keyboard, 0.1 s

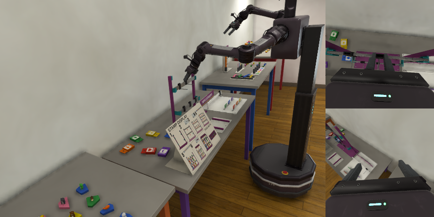R 598 219 2195, -74 66 -7, -13 -4 99, 110. L 127 455 1607, -48 82 32, 56 0 83, 23. Base. Camera 800, -4 39 92, 99 11 0

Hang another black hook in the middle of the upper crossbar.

L> f2 x22
